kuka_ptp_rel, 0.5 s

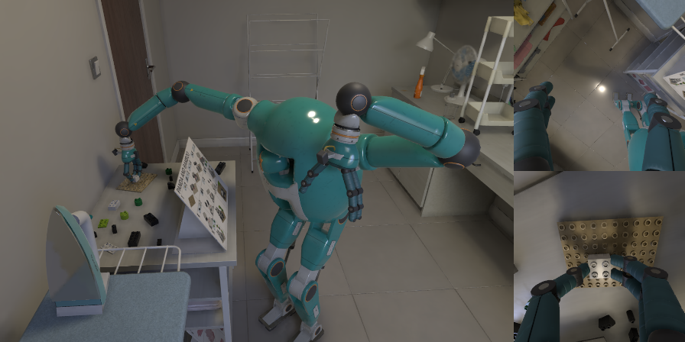R joints 80 98 -97 67 -60 59 -55, 407 -658 793, 0 0 -100, -82 -57 0, 26, tips 0 -21 145, 12 22 146, -12 22 146. L joints 86 114 -27 117 -61 103 -52, 359 379 1152, 22 0 -97, 0 -100 0, 126, tips 0 75 145, 12 -74 147, -12 -74 147. Torso joints 426. Base. Camera 939 771 1618, -59 -64 -49, -74 68 -1

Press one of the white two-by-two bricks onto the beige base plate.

R: PTP_REL {A1 -0.35, A2 -1.18, A3 -0.27, A4 -0.92, A5 -0.98, A6 -0.05, A7 0.64}
R: GRIP(10.7)
